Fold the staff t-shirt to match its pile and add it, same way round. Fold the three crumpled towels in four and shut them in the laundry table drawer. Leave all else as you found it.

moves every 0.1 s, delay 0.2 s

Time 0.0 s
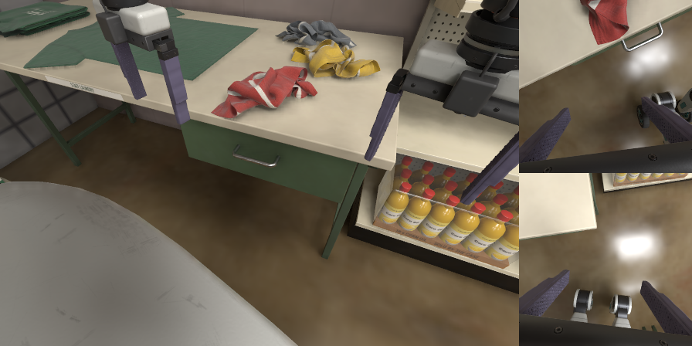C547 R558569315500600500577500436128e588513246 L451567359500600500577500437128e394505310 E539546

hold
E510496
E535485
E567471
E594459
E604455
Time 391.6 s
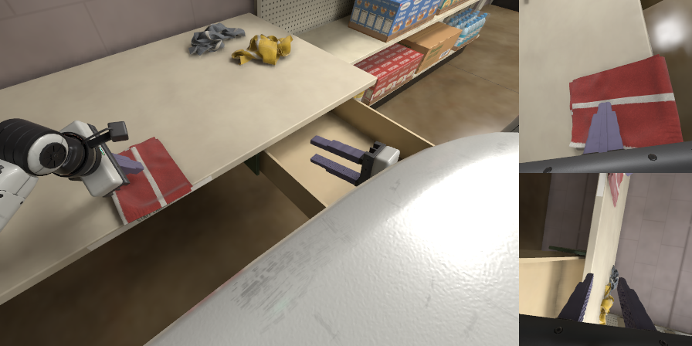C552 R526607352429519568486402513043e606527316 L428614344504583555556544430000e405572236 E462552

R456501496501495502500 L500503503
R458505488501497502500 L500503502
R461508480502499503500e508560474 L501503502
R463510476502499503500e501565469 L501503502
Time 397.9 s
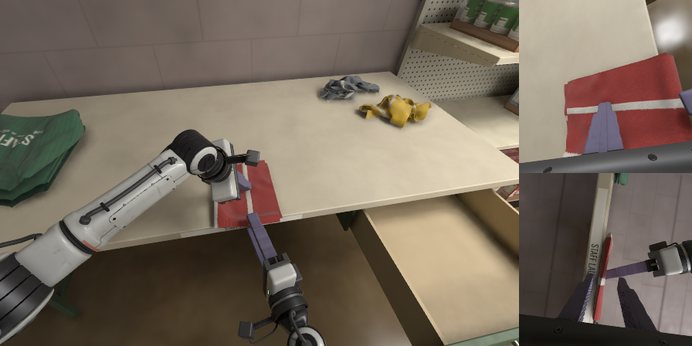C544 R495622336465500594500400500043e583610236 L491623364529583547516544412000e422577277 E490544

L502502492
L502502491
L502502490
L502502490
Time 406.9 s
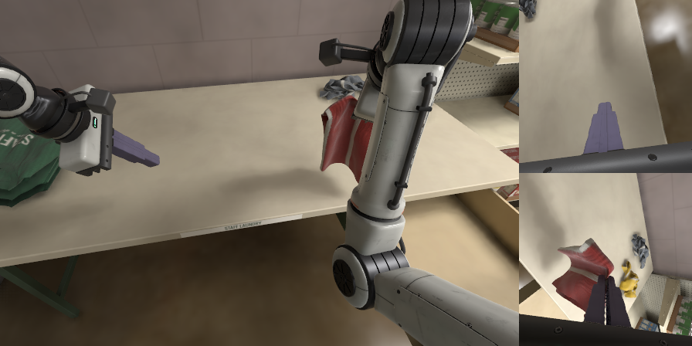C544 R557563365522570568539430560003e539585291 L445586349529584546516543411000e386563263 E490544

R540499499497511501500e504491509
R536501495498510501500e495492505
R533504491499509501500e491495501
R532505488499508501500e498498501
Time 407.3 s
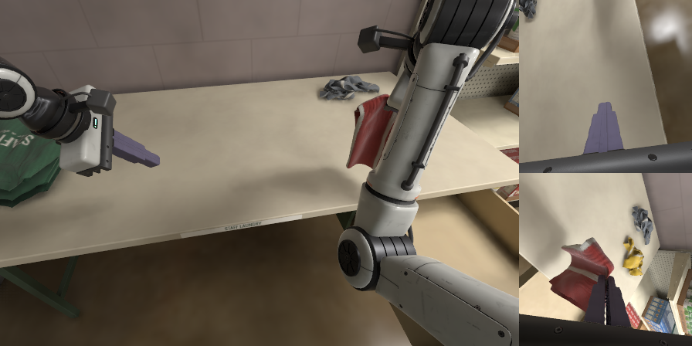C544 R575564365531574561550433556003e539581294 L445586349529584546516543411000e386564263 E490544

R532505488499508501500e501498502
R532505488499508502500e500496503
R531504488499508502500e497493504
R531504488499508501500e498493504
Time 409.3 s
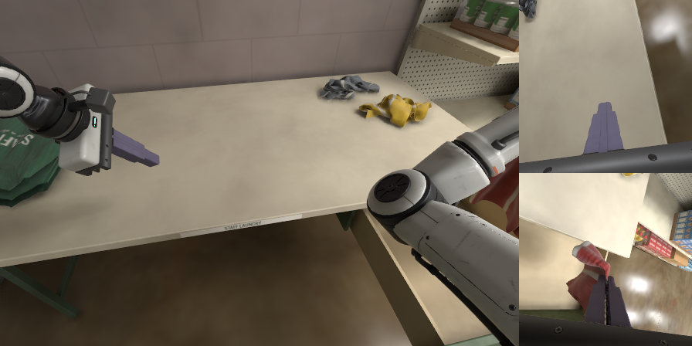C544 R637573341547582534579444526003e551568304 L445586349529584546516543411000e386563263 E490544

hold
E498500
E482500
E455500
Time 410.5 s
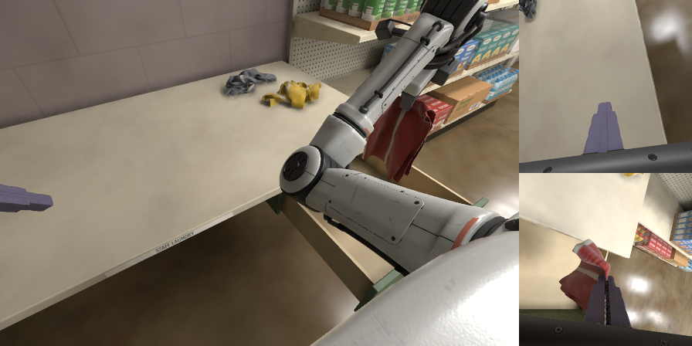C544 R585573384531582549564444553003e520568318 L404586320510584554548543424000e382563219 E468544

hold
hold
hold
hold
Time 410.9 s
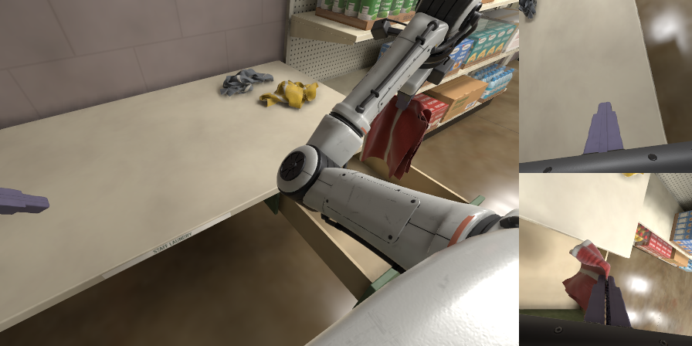C544 R585573384531582549563444554003e519568318 L404586320510584554548543424000e382563218 E468544

hold
hold
hold
hold
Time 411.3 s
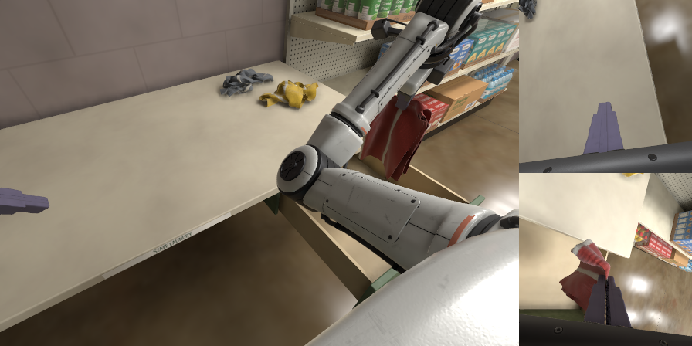C544 R585573384531582549563444554003e519568318 L404586320510584554548543424000e382563218 E468544

hold
hold
hold
hold
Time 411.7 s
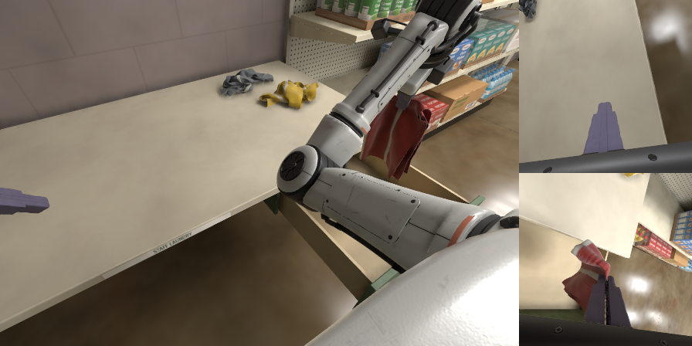C544 R585573384531582549563444554003e519568318 L404586320510584554548543424000e382563218 E468544

hold
hold
hold
hold
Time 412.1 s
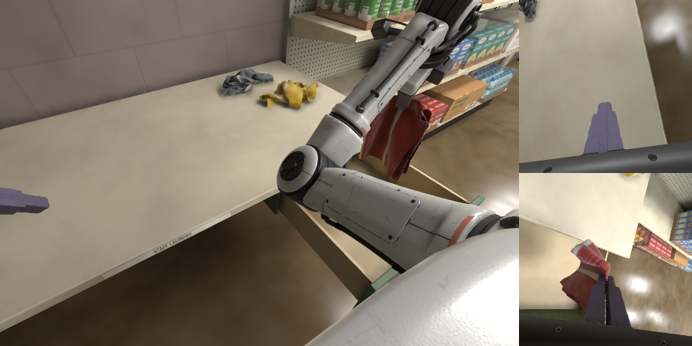C544 R585573384531582549563444554003e519568318 L404586320510584554548543424000e382563218 E468544

hold
hold
hold
hold
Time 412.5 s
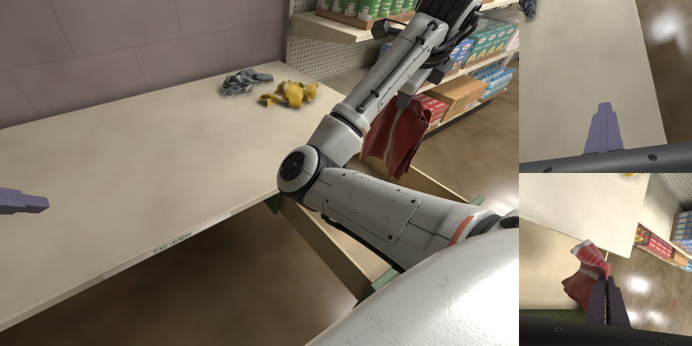C544 R585573384531582549563444554003e519568318 L404586320510584554548543424000e382563218 E468544

hold
hold
hold
Re510509500
Re521517500
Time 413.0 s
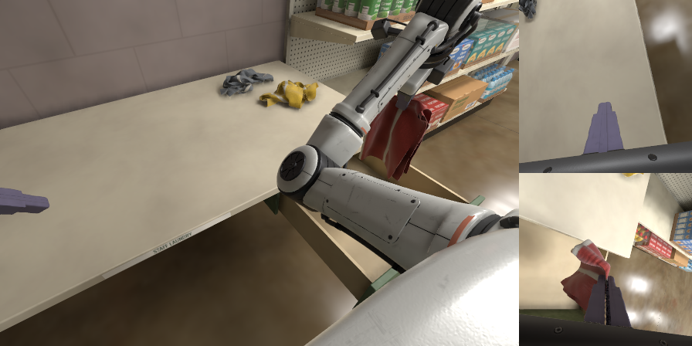C544 R585573384531582549563444554003e519568318 L404586320510584554548543424000e382563218 E468544

Re526520500
R502501500e528518501
R511507502499501501500e527514501
R522514504499503502500e522508502
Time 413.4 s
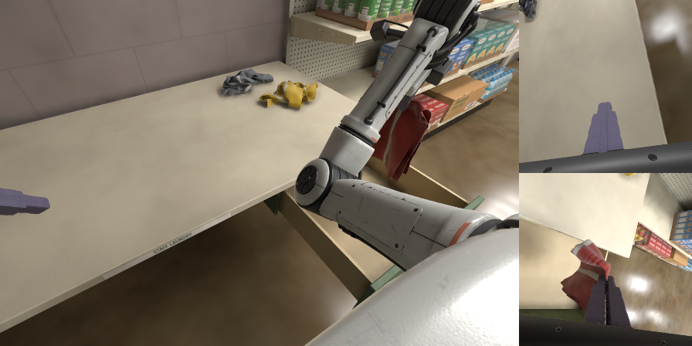C544 R585574384531582549563444553003e530577318 L404586320510584554548543424000e382564218 E468544

R527518504499504503500e516504502
R527518504499504502500e513501503
R527518505498503501500
R527518505498503502500
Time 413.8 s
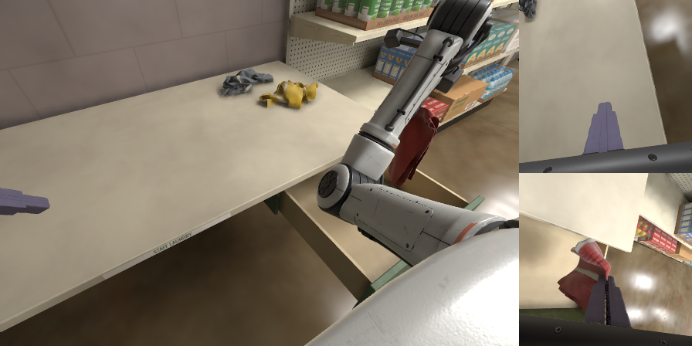C544 R596581386531584545568447551003e538579319 L404586320510584554548543424000e382564218 E468544

R527517504499504502500
R526517504499504502500
R526518504499504502500
R526518504499503502500
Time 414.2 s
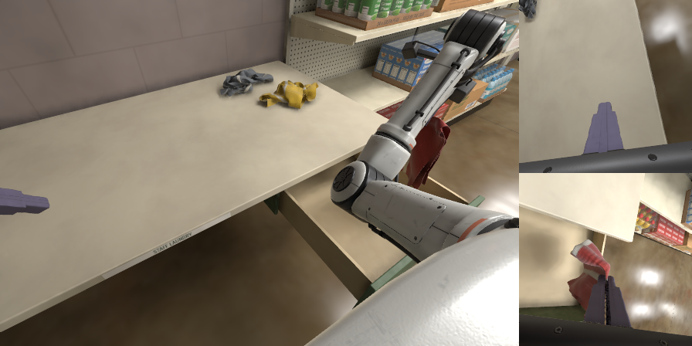C544 R608589388530586542572451549003e545579321 L404586320510584554548543424000e382563218 E468544

R519520504498502502500
R512522504498501503500
R509524503498500503500
R509524503498500504500
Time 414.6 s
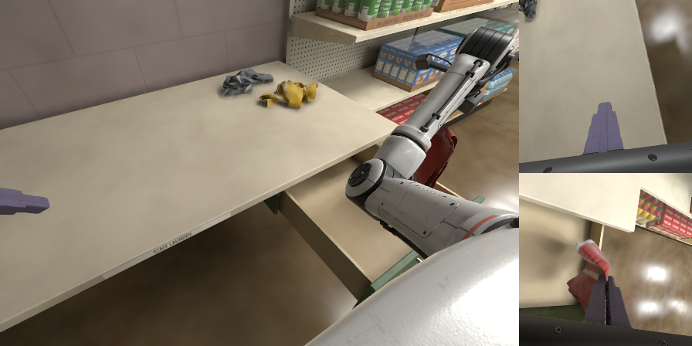C544 R616598390528588538576455548003e551578321 L404586320510584554548543424000e382563218 E468544

R509524503498500504500
R507523502498500503500
R498518498498500502500
R490513494
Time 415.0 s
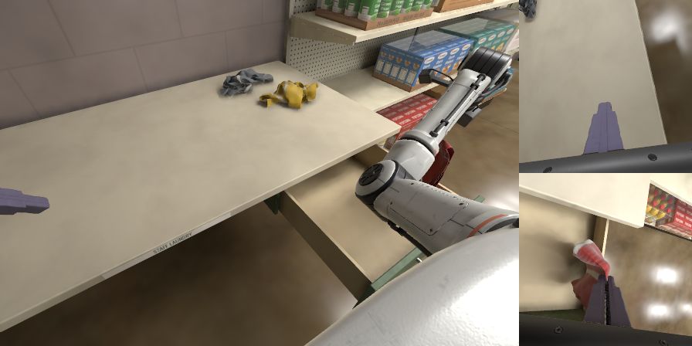C544 R620607391523591535578461549003e554579321 L404586320510584554548543424000e382563218 E468544

R486511491499500501500
R485511490e486507494
R486511490499500502500e485507494
R486511491
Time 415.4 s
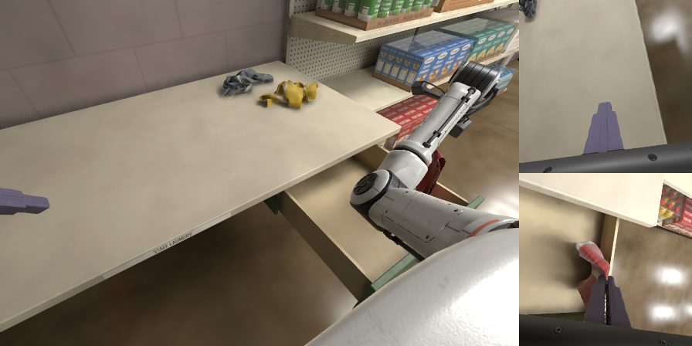C544 R615614388521592534578463550003e550583318 L404586320510584554548543424000e382564218 E468544

R486511491499500501500
R485511491499500501500
R485513491
R486514491
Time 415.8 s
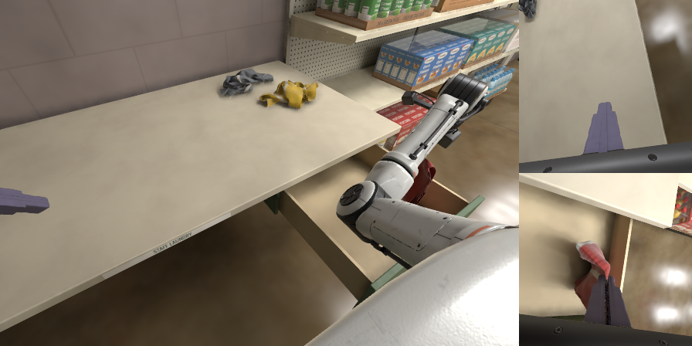C544 R609619384520592533579465550003e545587314 L404586320510584554548543424000e382563218 E468544

R486514491
R486514491
R486514491
R486514491
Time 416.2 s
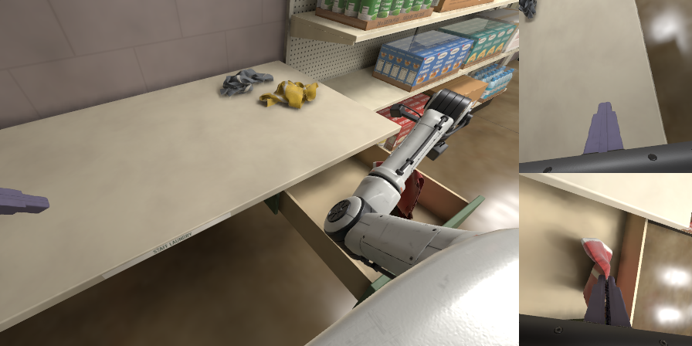C544 R602625380520592533579465550003e539591309 L404586320510584554548543424000e382563218 E468544

R486514491
R486514491
R486514490
R485514490
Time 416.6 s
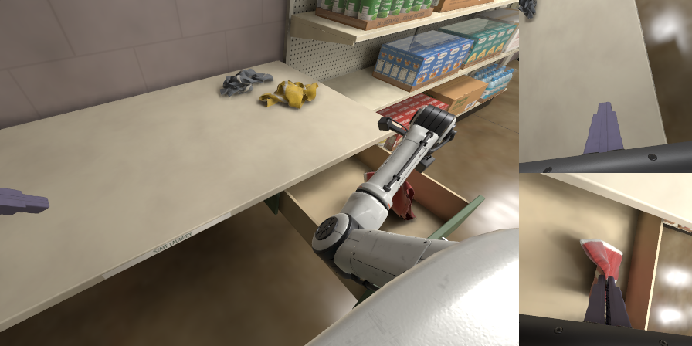C544 R596631376520592533579465550003e534595303 L404586320510584554548543424000e382563218 E468544

R486514491
R486514492e486503487
R487513492
R489512493
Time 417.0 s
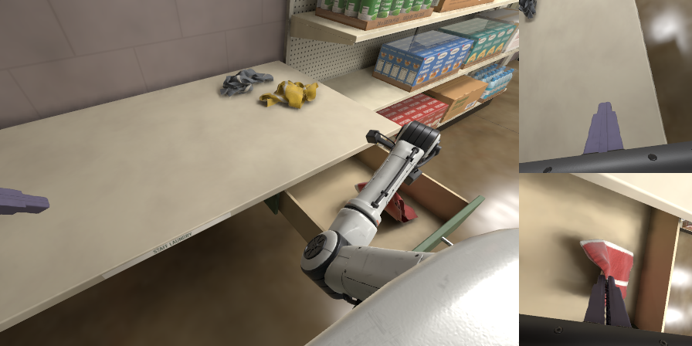C544 R590637372520592533579465550003e529597298 L404586320510584554548543424000e382563218 E468544

R490512493
R490512493
R490512493
R490512494
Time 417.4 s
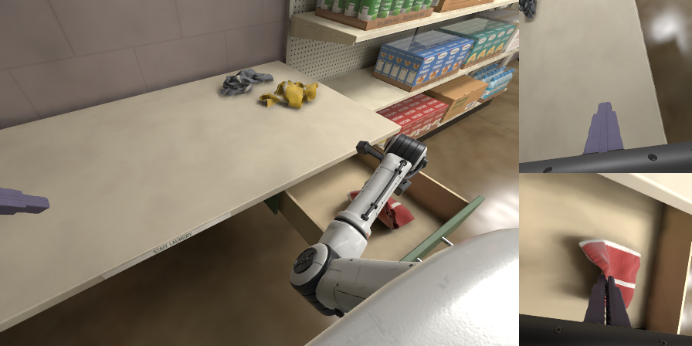C544 R585643368520592533579465550003e524599291 L404586320510584554548543424000e382563218 E468544

R490511494
R490511493
R489512493
R489512494
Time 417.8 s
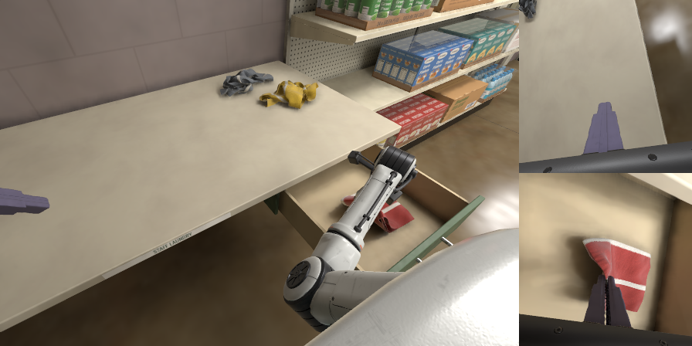C544 R580648366520592533579465550003e521600286 L404586320510584554548543424000e382563218 E468544

R490511494
R491511494
R494507496
hold
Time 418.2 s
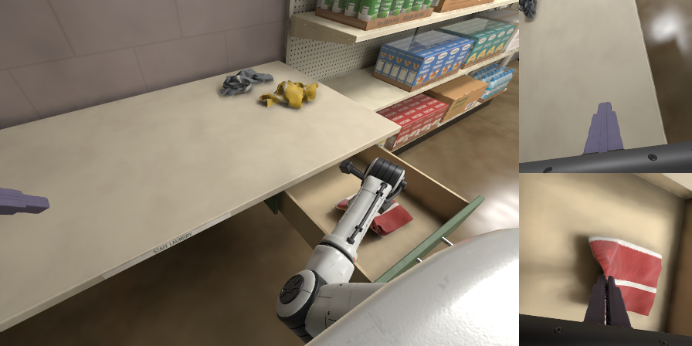C544 R576653363520592533579465550003e518601281 L404586320510584554548543424000e382563218 E468544

hold
hold
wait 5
Re513509493
Re527517486
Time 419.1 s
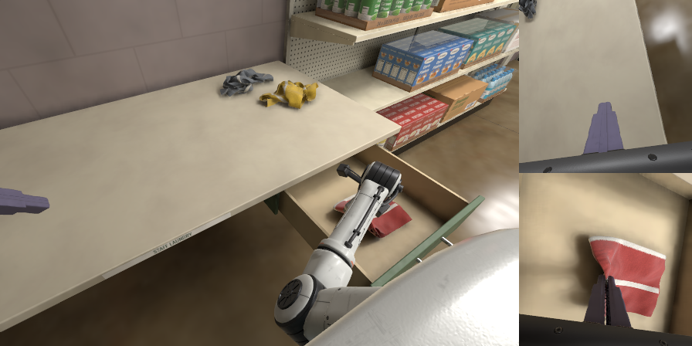C544 R575654363520592533579465551003e518601280 L404586320510584554548543424000e382563218 E468544

R500500500e533518485
Re535516486
Re537514487
Re538512489
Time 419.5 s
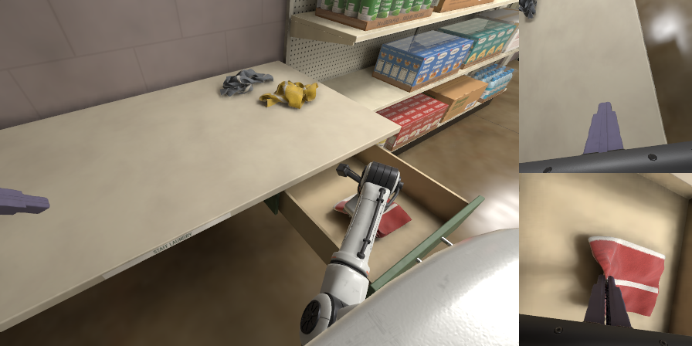C544 R575654363520592533579465550003e531608274 L404586320510584554548543424000e382564218 E468544

Re539509490
R500501500e534506492
R499503499e518502494
R497504498501500500500e503501495
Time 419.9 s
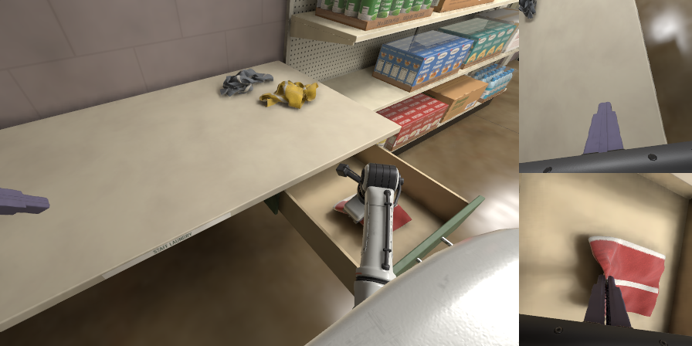C544 R575654363520592533579465550003e547612270 L404586320510584554548543424000e382563218 E468544

R497504498501500499500
R498504498
R498504499501500499500
R498505499
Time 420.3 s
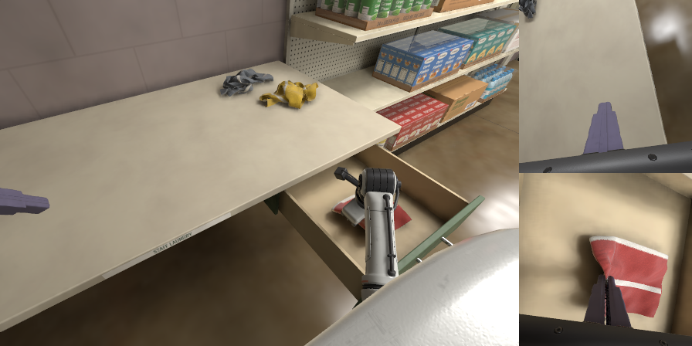C544 R574656362521592534579464550003e548613267 L404586320510584554548543424000e382563218 E468544

R497505498500500499500
R497504498500500499500
R498504498501500499500
R498505499501500499500e505501494
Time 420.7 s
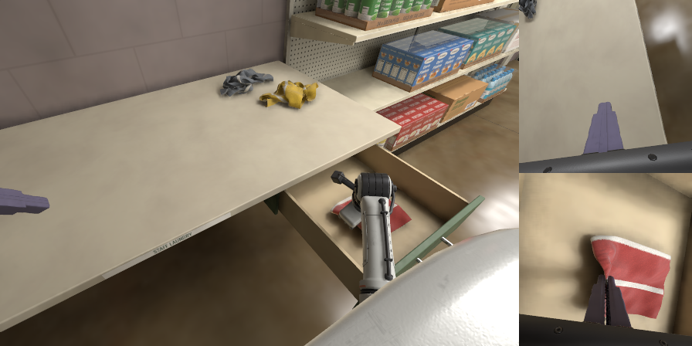C544 R573658361522591534578462550003e547613266 L404586320510584554548543424000e382563218 E468544

R498505499501500499500e507501495
R498504499e506501495
R498504498500500499500e505500495
R498503499e503500497
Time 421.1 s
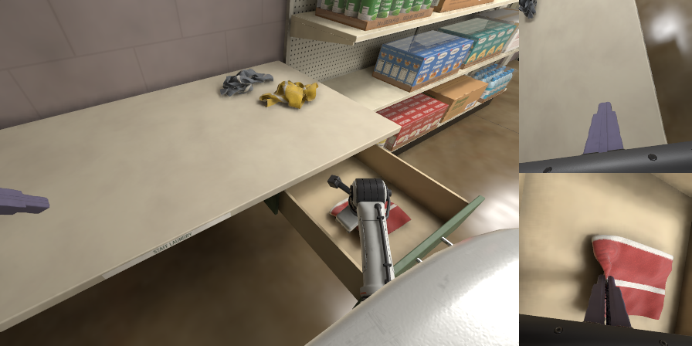C544 R572660361524590536577460549003e549613263 L404586320510584554548543424000e382563218 E468544

Re501500498
hold
hold
hold
R500500500500500500522
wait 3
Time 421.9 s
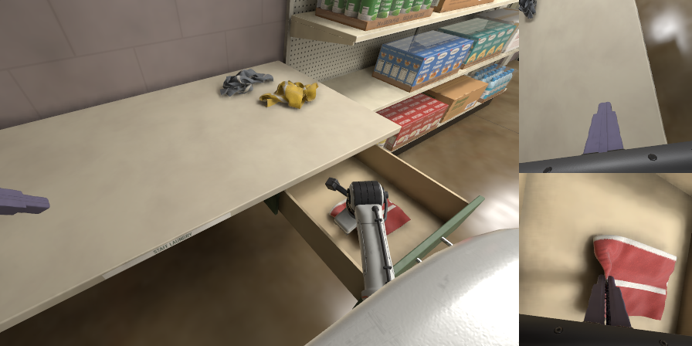C544 R572661360524590536577460549003e549613263 L404586320510584554548543424000e382564218 E468544

hold
hold
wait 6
R496496497500500501500
R492493494500500502500
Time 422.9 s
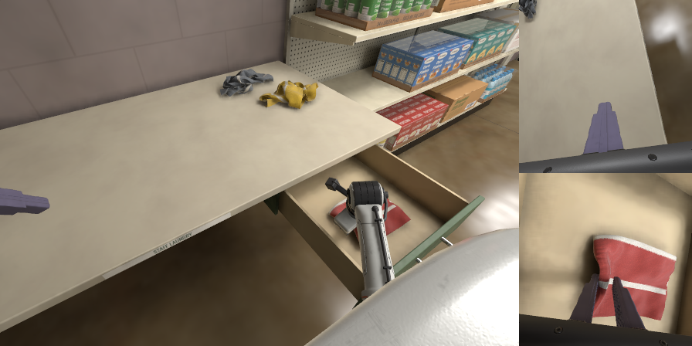C544 R572661360524590536577460549025e549613263 L404586320510584554548543424000e382564218 E468544

R490492493499500502500e499500497
R491491494e503500499
R492487495499501502500e502500501
R492483495e498500503
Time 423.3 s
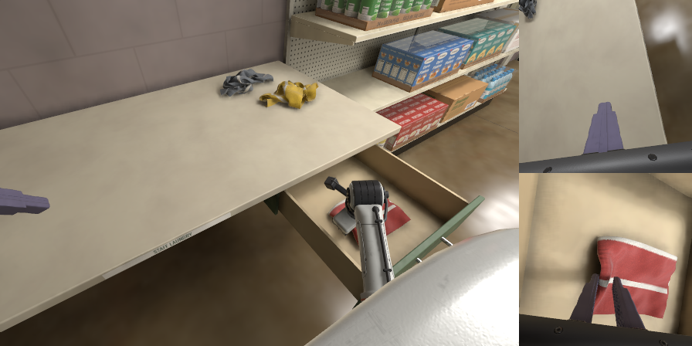C544 R568658358522591535578462550025e549613261 L404586320510584554548543424000e382564218 E468544

R492481496499500502500
R493480495498499502500
R496471497499499501500
R499463500500499499500
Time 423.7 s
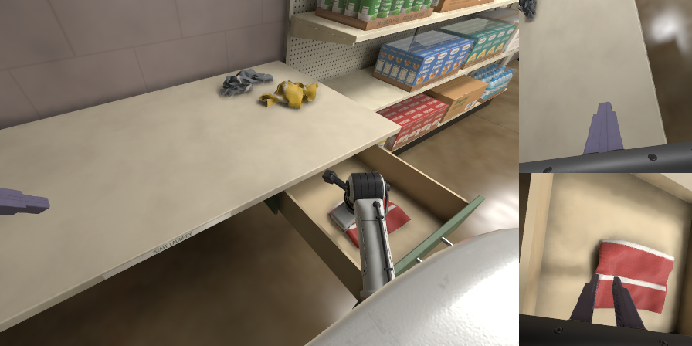C544 R565650356520592534579465550025e548613263 L404586320510584554548543424000e382563218 E468544

R501459501501499499500
R501459500501499499500
R501459500500498499500
R501462501500498499500
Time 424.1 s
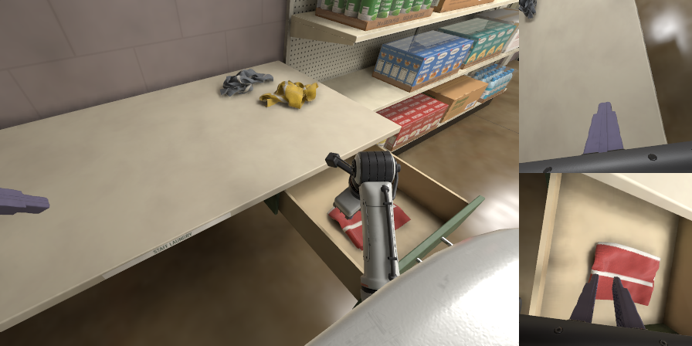C544 R565634355520592535578464551025e549612270 L404586320510584554548543424000e382563218 E468544

R500477500
R500493500500500499500
hold
hold
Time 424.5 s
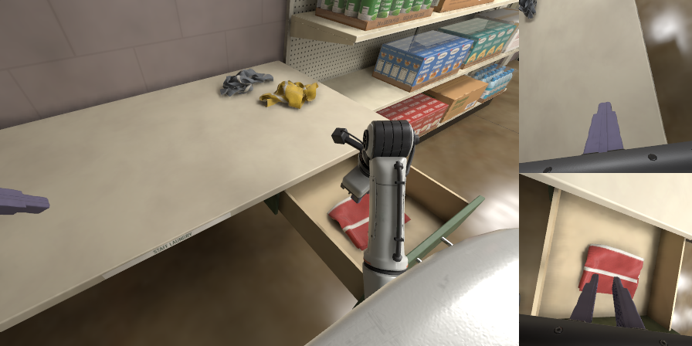C544 R564621355520591536577463552025e550611277 L404586320510584554548543424000e382563218 E468544

hold
hold
R496489506502504504524e474494512
R493478513503507507500e451486524
R490474514504508508500e449480528
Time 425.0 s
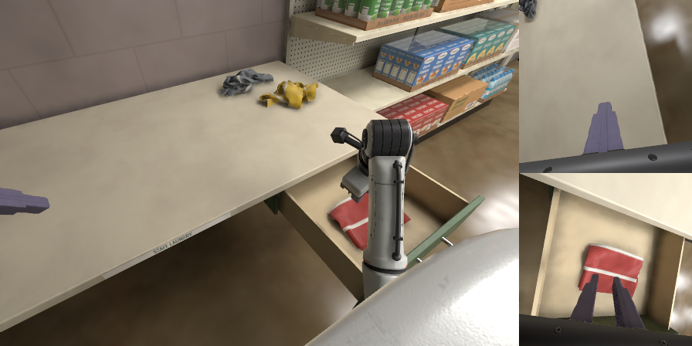C544 R565620356521591536577462551025e545610279 L404586320510584554548543424000e382564218 E468544

R490474514504508508500e457477526
R491473514504508508500e465475526
R491475516504508508500e470474524
R488482520504508509500e469473519
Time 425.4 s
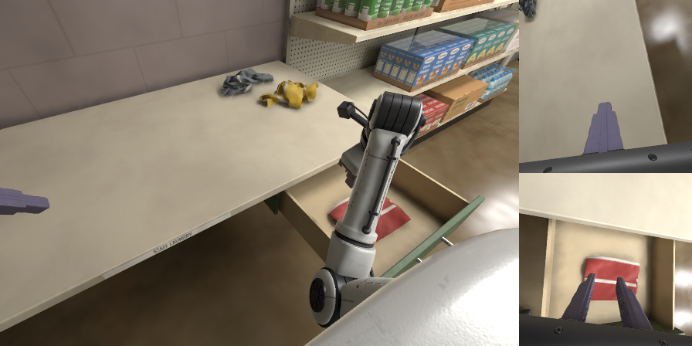C544 R560609362513591539587471539049e526600291 L404586320510584554548543424000e382563218 E468544

R485488524505509509500e473476513
R483491526505509509500e482482510
R483492526505509509500e488485509
R483491526505509509500
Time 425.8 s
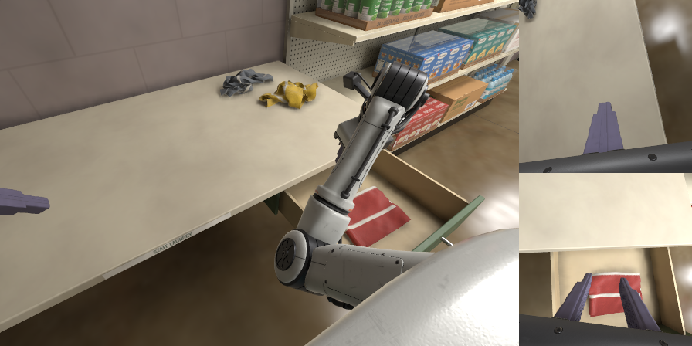C544 R555602371506590544595481526049e515590298 L404586320510584554548543424000e382564218 E468544

R483491526505509509500
R483491526505508509500
R484492524504508509500e498492506
R491495515503505506500e501497503
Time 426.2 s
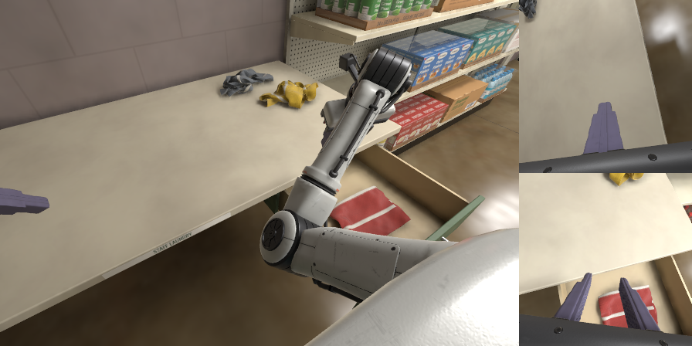C544 R547598383500587550599494512049e511583302 L404586320510584554548543424000e382563218 E468544

hold
hold
hold
hold
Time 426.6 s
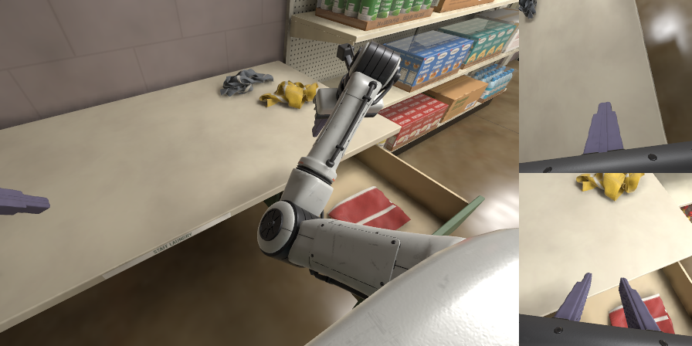C544 R544596389497585553600500506049e511583303 L404586320510584554548543424000e382564218 E468544

hold
hold
R500500499
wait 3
B503500500
B512500500
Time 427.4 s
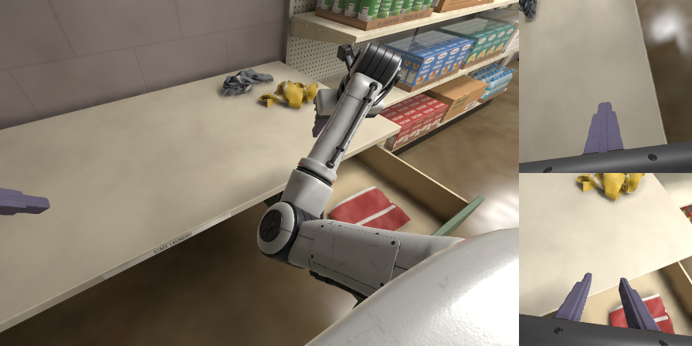C544 R544596388497585553600500506049e511583302 L404586320510584554548543424000e382564218 E468544

R500501501 B525500500
B537500500
B547500500
B555500499
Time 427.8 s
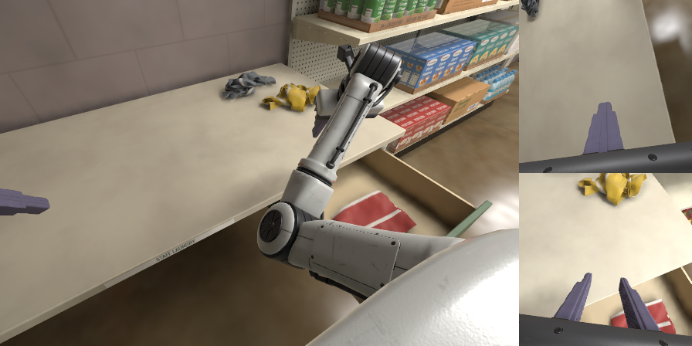C544 R544596388497585553600500506049e511583303 L404586320510583554548544424000e382564218 E468544

B560500499
B562500500
B561500500
B557500500
